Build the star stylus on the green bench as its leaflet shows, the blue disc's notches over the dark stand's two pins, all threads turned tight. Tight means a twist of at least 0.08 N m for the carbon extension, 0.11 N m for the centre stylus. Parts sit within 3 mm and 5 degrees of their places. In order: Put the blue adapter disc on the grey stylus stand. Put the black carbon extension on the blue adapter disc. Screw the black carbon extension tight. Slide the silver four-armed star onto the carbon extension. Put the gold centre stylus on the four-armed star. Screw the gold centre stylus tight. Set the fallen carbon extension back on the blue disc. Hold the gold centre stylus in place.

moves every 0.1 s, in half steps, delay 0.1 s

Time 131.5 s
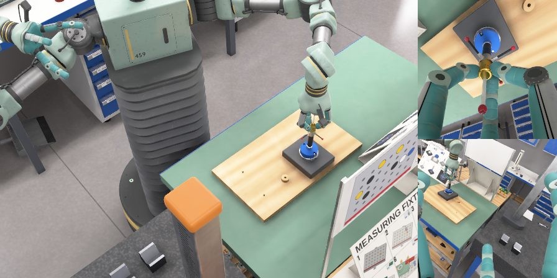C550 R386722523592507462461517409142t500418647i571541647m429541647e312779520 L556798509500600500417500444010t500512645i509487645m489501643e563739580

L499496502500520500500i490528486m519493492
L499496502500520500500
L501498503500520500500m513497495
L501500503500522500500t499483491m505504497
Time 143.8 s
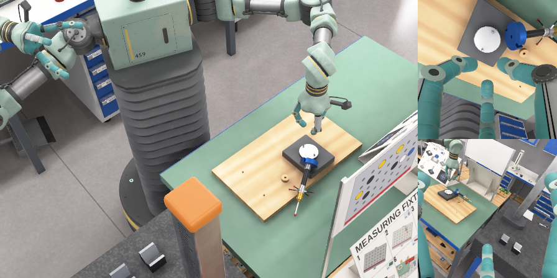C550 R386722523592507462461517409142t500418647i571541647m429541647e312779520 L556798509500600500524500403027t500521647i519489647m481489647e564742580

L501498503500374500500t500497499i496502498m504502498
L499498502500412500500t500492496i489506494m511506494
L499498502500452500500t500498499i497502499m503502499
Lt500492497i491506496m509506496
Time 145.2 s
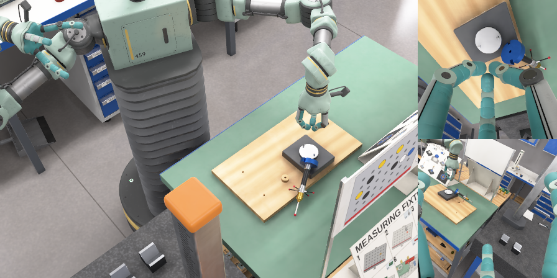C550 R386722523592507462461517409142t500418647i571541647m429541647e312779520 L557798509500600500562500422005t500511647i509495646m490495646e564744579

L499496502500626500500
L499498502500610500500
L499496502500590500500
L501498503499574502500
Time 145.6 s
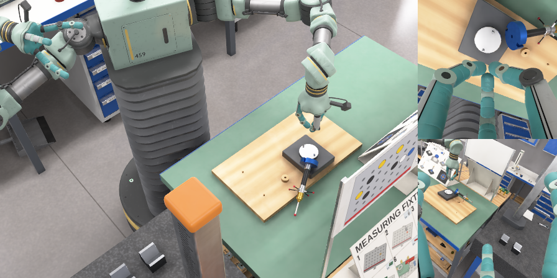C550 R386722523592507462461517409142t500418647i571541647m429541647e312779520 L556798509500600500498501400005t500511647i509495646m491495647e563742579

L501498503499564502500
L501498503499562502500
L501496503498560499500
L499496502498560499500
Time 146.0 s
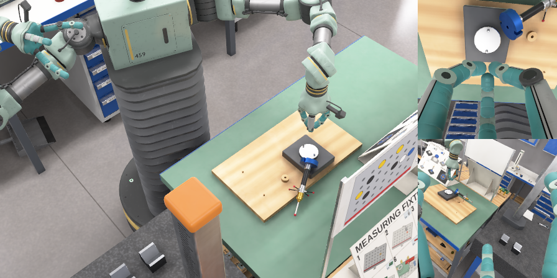C550 R386722523592507462461517409142t500418647i571541647m429541647e312779520 L557798509500600500468500405005t500511647i509495646m491495647e563741580

L498498503500560500500
L498498503500558500500
L499498502500558500500
L501498503500558500500
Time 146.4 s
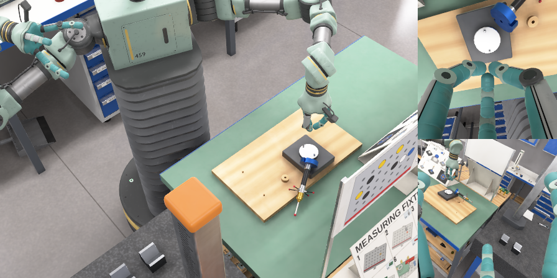C550 R386722523592507462461517409142t500418647i571541647m429541647e312779520 L556798509500600500440500420005t500511647i509495646m491495647e563740580

L501498503500560500500
L501496503500560500500
L499496502500560500500
L499496502500560500500
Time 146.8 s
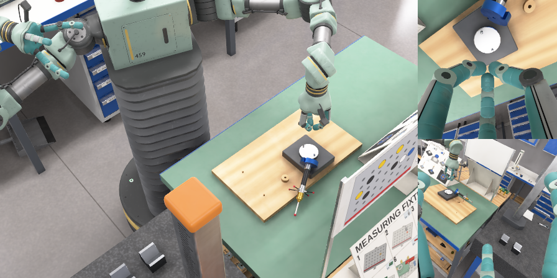C550 R386722523592507462461517409142t500418647i571541647m429541647e312779520 L557798509500600500419500441005t500511647i509495646m491495647e563739580

L499498502500558500500
L499498502500558500500
L501498503500558500500
L500498504500560500500
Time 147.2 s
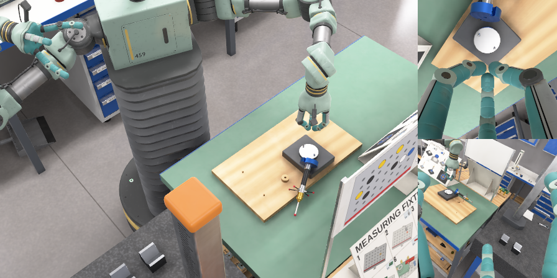C550 R386722523592507462461517409142t500418647i571541647m429541647e312779520 L556798509500600500404500472005t500511647i509495646m491495647e563738580

L500498504500560500500
L498498503500560500500
L499498502500558500500
L499496502500558500500
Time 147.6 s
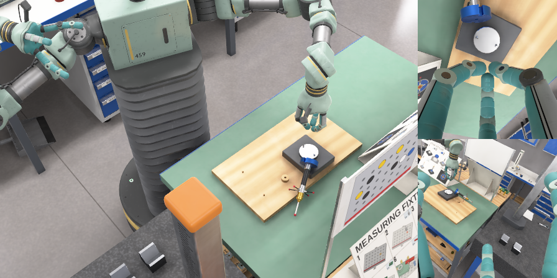C550 R386722523592507462461517409142t500418647i571541647m429541647e312779520 L556798509500600500400500499005t500511647i509495646m491495647e563737580

L499498502500560500500
L501498503499560502500
L501498503499556502500
L501496503499542502500
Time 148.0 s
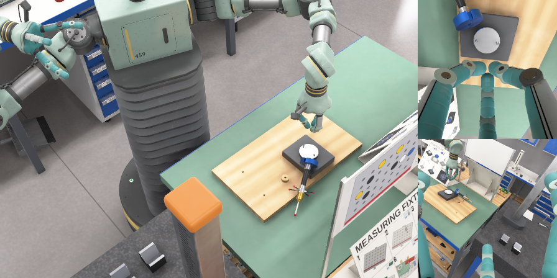C550 R386722523592507462461517409142t500418647i571541647m429541647e312779520 L556798509500600500404500529005t500511647i509495646m491495647e563737580

hold
hold
L499498502
hold
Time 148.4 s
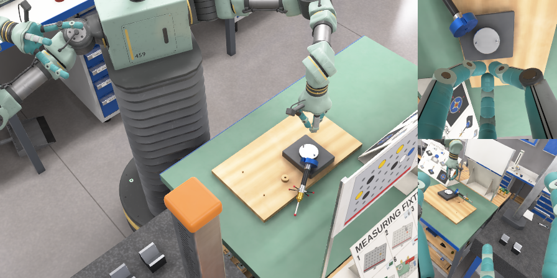C550 R386722523592507462461517409142t500418647i571541647m429541647e312779520 L557798509500600500411500546005t500511647i509495646m491495647e563736580

hold
Lt500508500i507496500m493496500
Lt500513500i511493500m489493500
hold
hold
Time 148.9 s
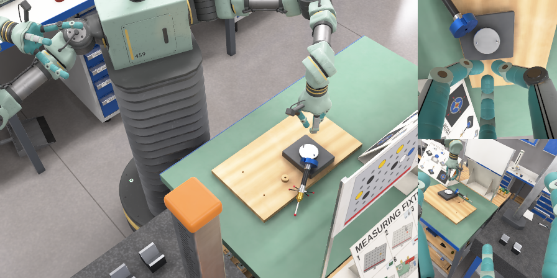C550 R386722523592507462461517409142t500418647i571541647m429541647e312779520 L556798509500600500411500546017t500517647i514492646m486492646e563736580

hold
hold
hold
L501496503
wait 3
L490502492500500491500t500502500i502499500m498499500
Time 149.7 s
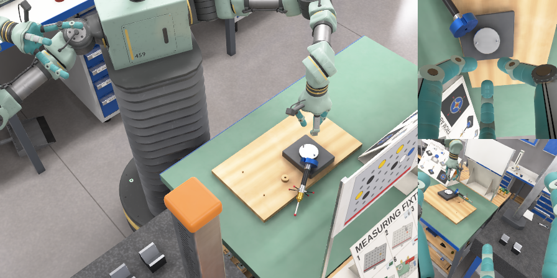C550 R386722523592507462461517409142t500418647i571541647m429541647e312779520 L557798509500600500411500546031t500523647i520488646m480488647e562736580

L479510479502500485500
L465518460502502471500
L452526446503502463500
L445532435504502456500
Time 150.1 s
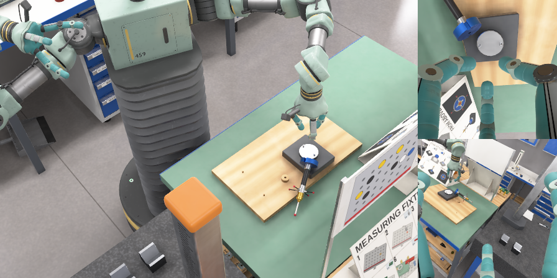C550 R386722524592507462461517409142t500418647i571541647m429541647e312779520 L553800505510599501412509547034t500525647i522487646m478487647e559735573

L440536427504500452500
L439536425502500451500
L439536425503500449500
L440538427503502449500
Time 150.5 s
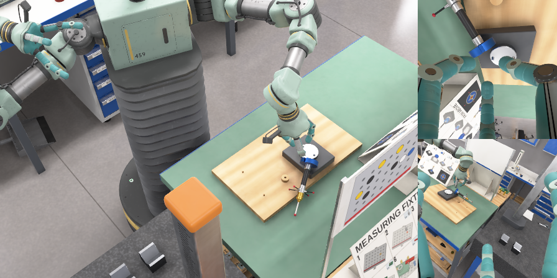C550 R386722523592507462461517409142t500418647i571541647m429541647e312779520 L546805495531595503416526547035t500525647i522487646m478487647e551734561

L447542431503502449500
L465550439503502454500
L485556453503500458500
L508556470501500466500
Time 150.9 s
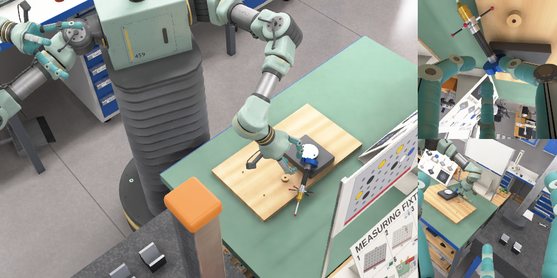C550 R386722523592507462461517409142t500418647i571541647m429541647e312779520 L539812483556582506426547549035t500525647i522487646m478487647e532738541

L519550486500500475500
L521534496
L515518502499502493500
hold
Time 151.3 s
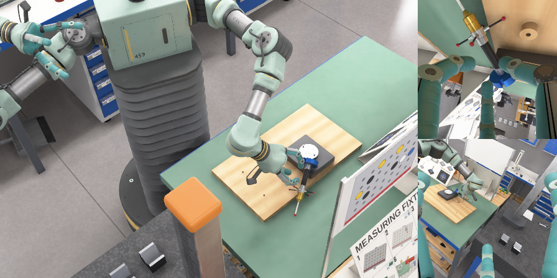C550 R386722523592507462461517409142t500418647i571541647m429541647e312779519 L542818481565576506432554549035t500525647i522487646m478487647e528742537

hold
hold
L507510504499500497500
L516518504500500496500
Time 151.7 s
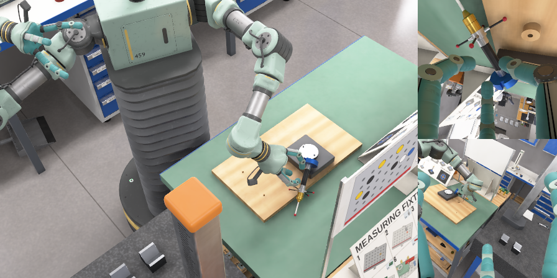C550 R386722523592507462461517409142t500418647i571541647m429541647e312779520 L542819481565575505433555549035t500525647i522487646m478487647e528743537

L522526505
L527526506500500496500
L527526506
L527524506
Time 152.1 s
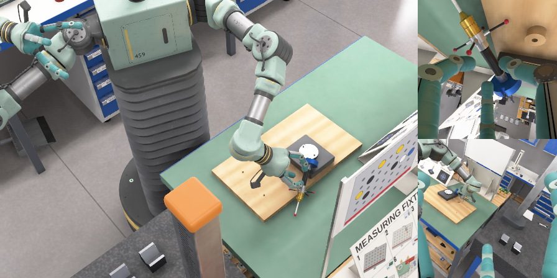C550 R386722523592507462461517409142t500418647i571541647m429541647e312779520 L545823481567574506434556549035t500525647i522487646m478487647e528746537

L519518504
L511510504
hold
hold
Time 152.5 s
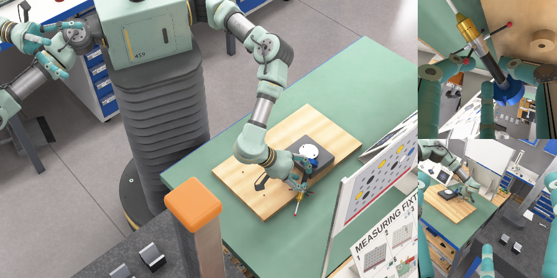C550 R386722523592507462461517409142t500418647i571541647m429541647e312779520 L548826482568574506434557549035t500525647i522487646m478487647e529748537

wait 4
L503498504
hold
hold
L505500503
L510504503
L511508504
